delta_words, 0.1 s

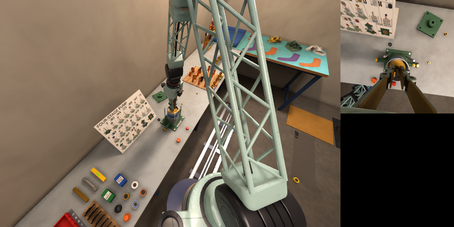R 20 767 601, 0 100 0, 55 0 84, 18. Base. Head -2 55. Camera 1761, 0 82 58, 100 0 0

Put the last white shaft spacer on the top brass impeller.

R tipaway 0 open 13 B500500500
